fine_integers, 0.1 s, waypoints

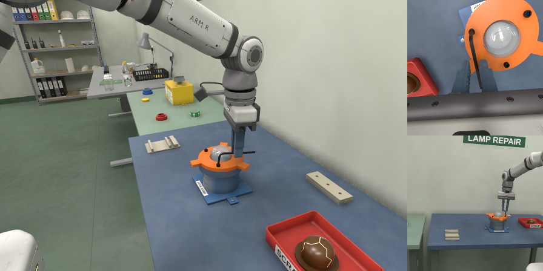R 638 146 134, -2 1 -100, 23 97 0, 15. Camera 385 -311 419, 31 85 -42, 93 -36 -4
63830,14587,13372,-3595,-30952,-83,1459

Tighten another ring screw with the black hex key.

62232,14995,13443,-3611,-30944,-67,1459
